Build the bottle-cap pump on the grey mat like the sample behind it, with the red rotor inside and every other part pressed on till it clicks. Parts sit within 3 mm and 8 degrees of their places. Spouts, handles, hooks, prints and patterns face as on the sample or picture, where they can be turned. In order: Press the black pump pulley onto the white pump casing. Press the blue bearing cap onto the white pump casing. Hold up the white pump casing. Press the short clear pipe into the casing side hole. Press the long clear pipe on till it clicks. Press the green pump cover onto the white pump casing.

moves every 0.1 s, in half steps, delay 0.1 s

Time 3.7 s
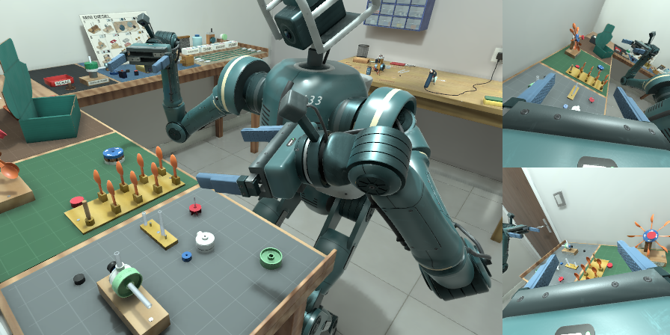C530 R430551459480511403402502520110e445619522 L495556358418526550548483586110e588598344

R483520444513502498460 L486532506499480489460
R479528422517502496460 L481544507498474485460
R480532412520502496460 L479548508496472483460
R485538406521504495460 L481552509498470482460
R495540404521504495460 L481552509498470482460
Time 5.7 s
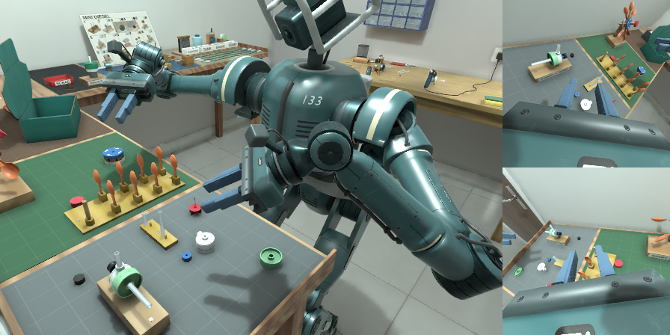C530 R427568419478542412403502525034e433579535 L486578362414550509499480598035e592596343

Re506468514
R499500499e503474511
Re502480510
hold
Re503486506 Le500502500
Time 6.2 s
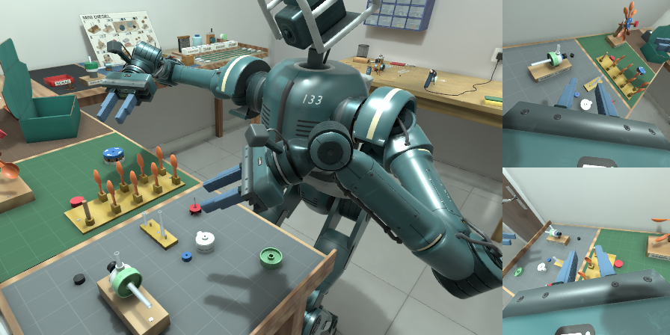C530 R427568419479542412403502524034e434573537 L486578362414550509499480598035e592596343

hold
Re503488506
hold
hold
Re503490503 Le499500499
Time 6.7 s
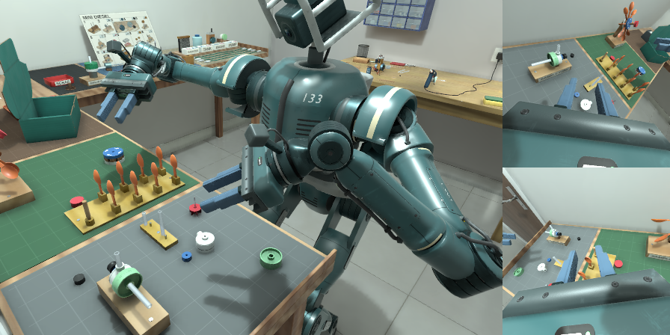C530 R427568419479542412403502524034e435570538 L486578362414550509499480598035e592596344

hold
hold
Re503492503 Le499500499
hold
hold
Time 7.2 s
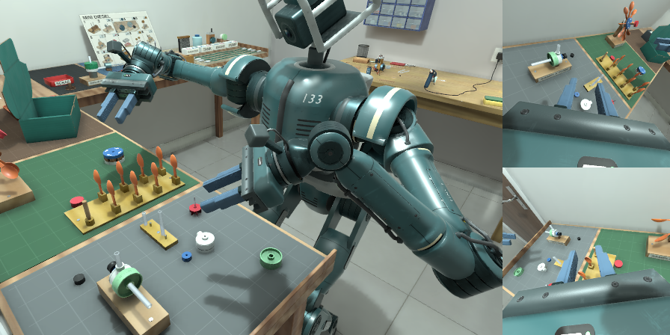C530 R427569419479542412403502524034e436568539 L486578362414550509499480598035e592596343

Re503490503 Le499500499
hold
R499498501
hold
Re501492499
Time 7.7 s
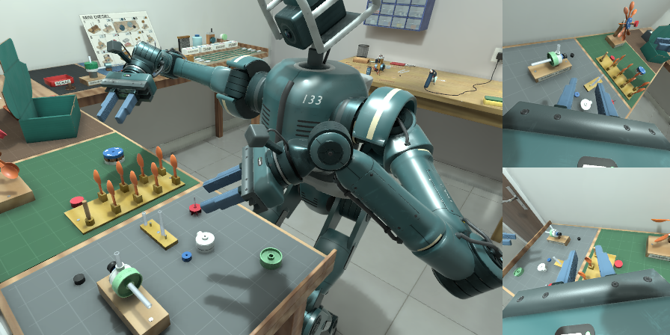C530 R427568419479542412403502524034e436567539 L486578362414550509499480598035e592596343

Re501490499
Re503484503 Le501500499
hold
hold
hold
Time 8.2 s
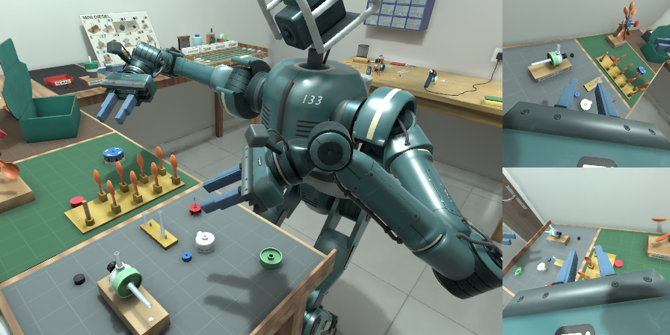C530 R427568419479542412403502524034e437565540 L486578362414550509499480598035e592596343

hold
hold
hold
R500514476507502498500 L494516503500490494500
R500532449513502498500 L489532506499480489500
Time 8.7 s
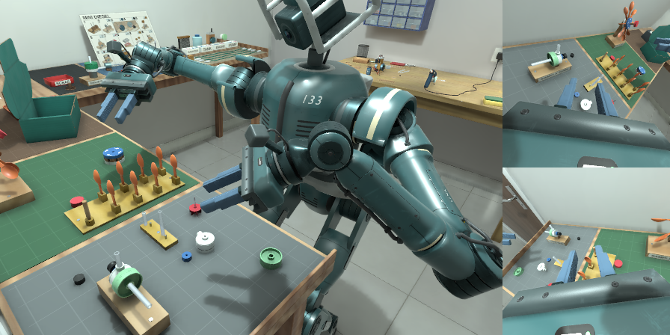C530 R427569418479543412403503525034e436563538 L486580362415552507496481598035e591596343

R501546425518502498500 L485542508498474485500
R502550418520502496500 L483546509498472482500
R503552413521502495500e475428391 L485548511498470482500
R501554415521504495500e482440386 L485550511498470482500
R501554415520504496500e490450383 L485548511496470483500
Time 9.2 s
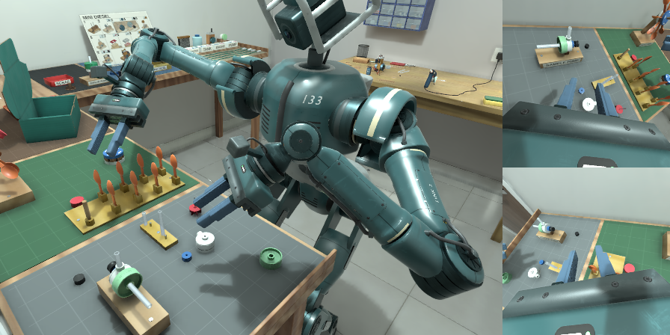C530 R427582396479559422404502527034e428545513 L482592365425564485469485594035e580596343

R501554415520502496500 L485548511498470485500
R500556416520502496500 L488548511499470483500
R502560418520502496500 L488548511498470482500
R500560419520502496500 L486546512498472482500e438494512
R502560421520502496500 L488546511498472485500e445482510
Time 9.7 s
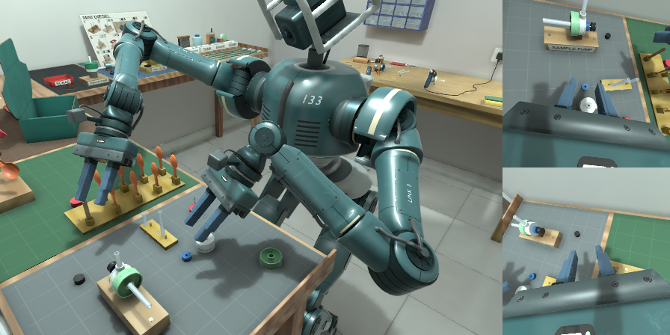C530 R428598374481573435404500529034e428541482 L478605367442574466443493582035e564597346

R503558422517502496500 L490536508498478487500e459480506
R503554428517502496500 L493526507498484490500e469484504
R500542443513502498500 L497514506500490494500e482486502
R500528462508502500500 L499508501500496497500e494486497
R499516477504502498500
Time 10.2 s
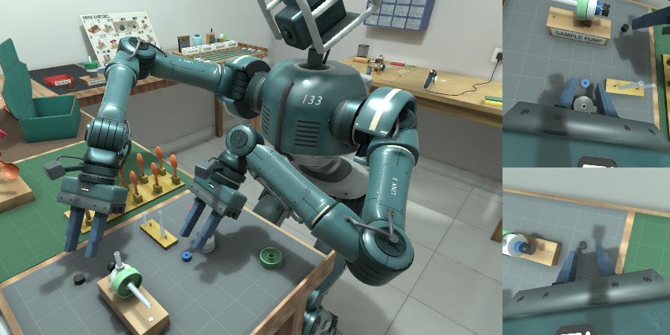C530 R428610358482582445405499531034e433546460 L477611369453578458432499574035e557593347

R499510489
R498502496500500500500
hold
hold
R500500500
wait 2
R501516487 L494518495e501492499
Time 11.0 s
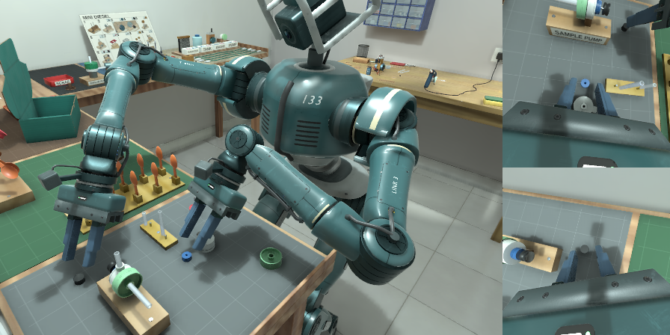C530 R428611356482582446405499531034e434548458 L477611369453578458433499574035e557593347

R500532476 L487536488500500497500e504488496
R499538475 L484540485e501494499
R498526482 L485530489
R498514490 L493516496
hold
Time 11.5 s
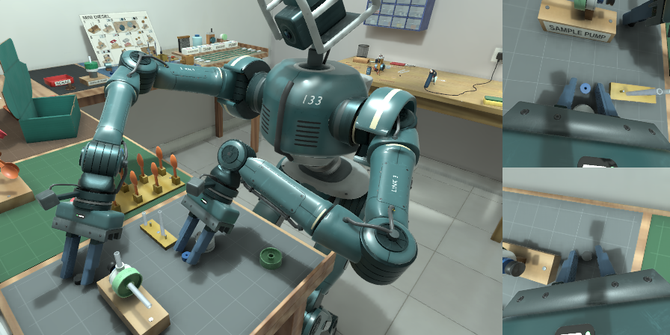C530 R428618351482582446405499531034e436552453 L473618366454578458433500574035e558592346

R500500500 L500500500
R499500501500500500466 L500500500500500500464
hold
R500500500
hold
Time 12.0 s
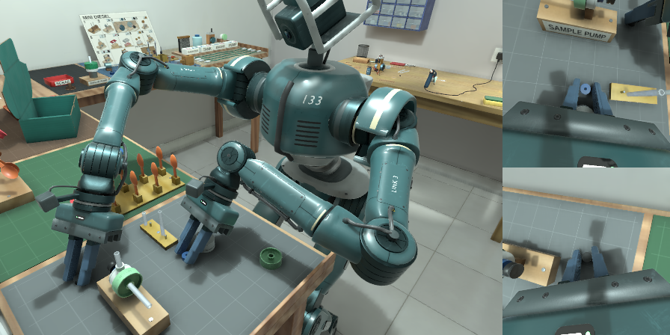C530 R427618351482582446405499531017e435553453 L473618366454578458433500574018e558592346

hold
hold
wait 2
R503482508 L501480501500502500500
R507464522 L506460503500506500500
R514452550500504500500 L510442507500516500500
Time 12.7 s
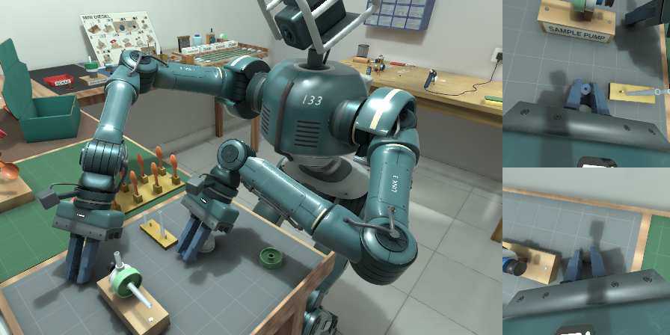C530 R428614353482582446405499531016e435550455 L474614367453578459434500575018e558590346

R519452574501508499500 L516436512500524500500
R524452587501510499500e488442576 L521442516500532500500
R526454588500508500500e492446574 L523454516500534500500
R522464574500506500500 L523472516500534500500
R517472556501506499500 L524488519500534500500
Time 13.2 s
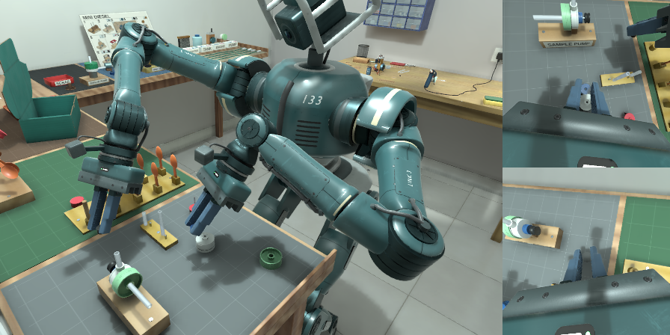C530 R434602373478582447407500537016e432537473 L479601370444578473457500590018e566584342

R507486531 L524502519500536500500
L523508516500536500500
L523518516500534500500
L522526517501532499500
L519526515501526499500
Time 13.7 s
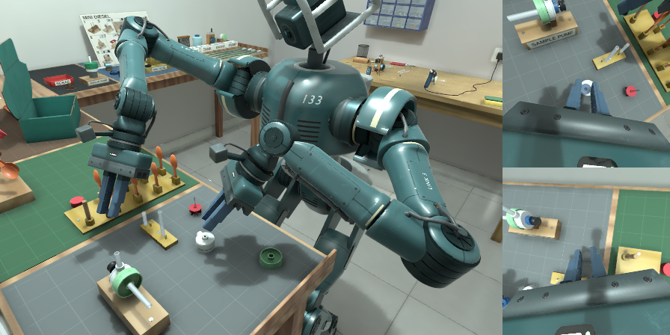C530 R435601377478582448408500539016e432536476 L485604375438578491486501599018e578587341

L513520509500518500500
L509514505500510500500
R501500501 L504508501500506500500
L501504501
hold
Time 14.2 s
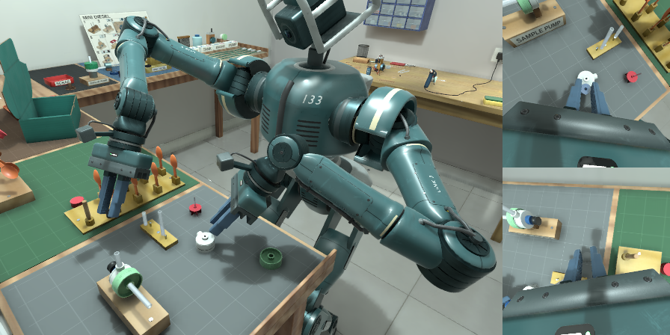C530 R436601377478582448408500539016e432536476 L487608376437578497496500600018e583589341

hold
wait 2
L484506499
L472512499500500497500
L469516499
L476514500501498499500
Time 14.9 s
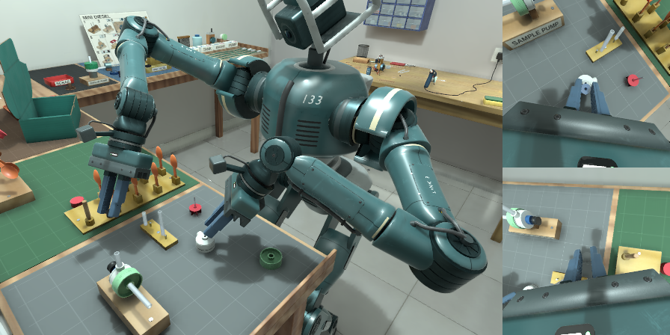C530 R435601377478582448408500539016e432536476 L483610376439579497496501600018e578590341

R500500500 L486514501
L493512499500500500500
L499510499
L500510500
L500508500
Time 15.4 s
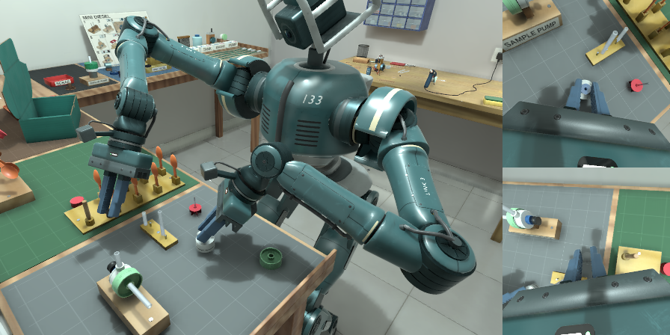C530 R436601377478582448408500539016e432536476 L481613376439579497496500600018e577591342

hold
hold
L501514499501500496500
L503522500501500493500
L503530500501498490500
L504536501
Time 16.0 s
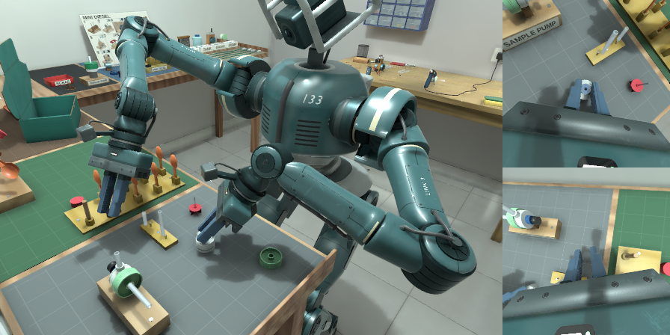C530 R436600377478582448408500539016e432536476 L481613376439579497496500600018e577591342

L504536501
L504536501502500491500
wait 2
L503520500503500494500
L499502501501500499500
L500484508501496499500
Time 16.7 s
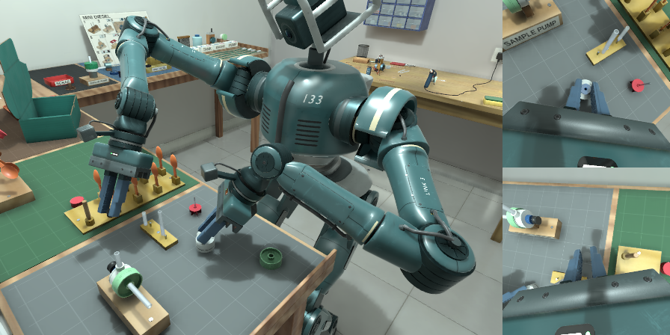C530 R436601377478582448408500539016e432536476 L481613376439579497495501600018e577592342

L498464520500492500500
L498454544499480501500
L498456568500470500500e413470510
L498462579500462500500e389466521
L498466582500462500500e384450530
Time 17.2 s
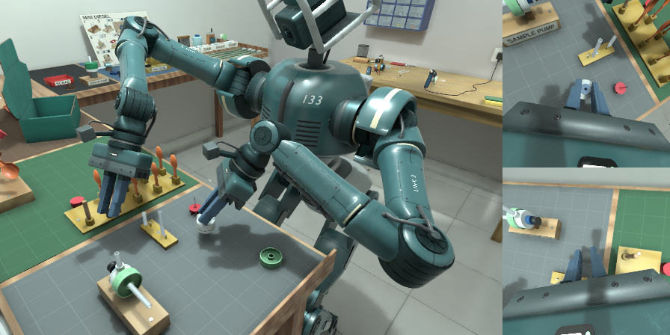C530 R435600377478582448408500539016e432536476 L481604387440579487479500598018e559585344

L498474582499462501500e387432538
L500478578499464501500e396414546
L500486562500470500500e422426545
L501492544501478499500e448440537
L500496524501488499500e473456524
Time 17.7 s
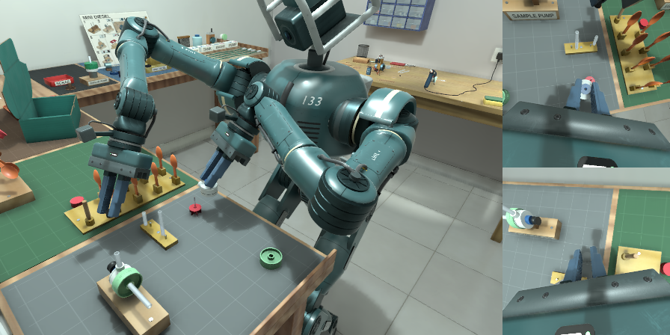C530 R435600377478582448408500539016e432536476 L481598406447579469450501587018e536567355

L501498514500494500500e489472509
Le496488504
hold
hold
hold
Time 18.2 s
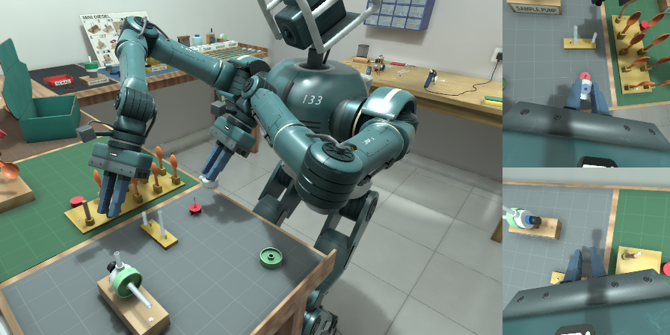C530 R436601377478582448408500539016e432536476 L481598408448579467447501585018e534564357

hold
L481506488501500499500e508490494
L463514478e512480492
L458520472503500500500e512492492
L463524478e507506495
L478530486e503516497
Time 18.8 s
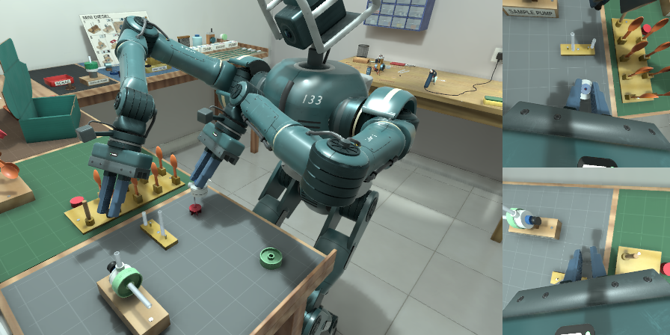C530 R436601377478582448408500539016e432536476 L473602404449580468447500585018e536562355

L491534495
L500532500
L501526501
L501526501
L499528501
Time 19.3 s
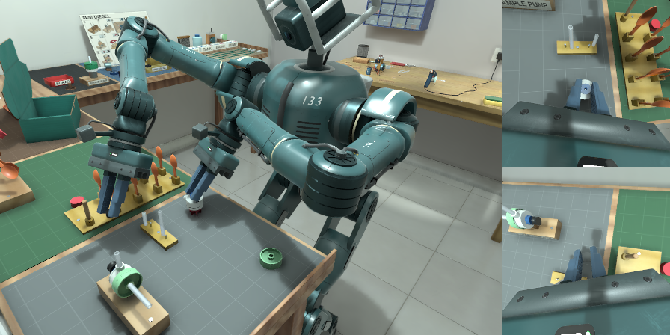C530 R435600377478582448408500539016e432536477 L472609403449580468447500585018e536566355

L500526500
L500518500
L500510500
hold
hold
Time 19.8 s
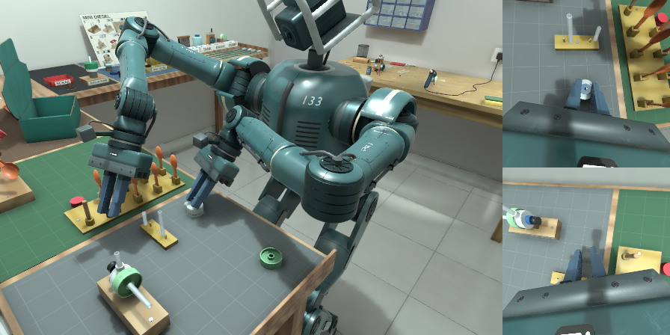C530 R436600377478582448408500539016e432536477 L472613403448579468447500585018e536569355

L500502500501500499512
L500500500
hold
hold
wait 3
L514476502
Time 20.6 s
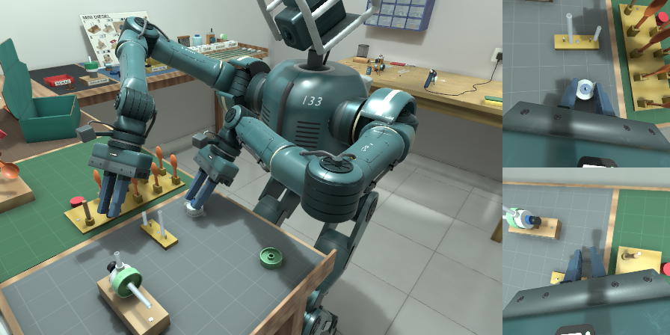C530 R435601377478582448408500539016e432536477 L472613403449580468447500585030e536569355

R504500504 L531454498500504500526
R527502521500506500500 L537448468500512500500
R553504540500510500500e510472509 L536458430500518500500
R574506556501514501500 L536468406500524500500
R584506565501516501500 L537476399500526500500
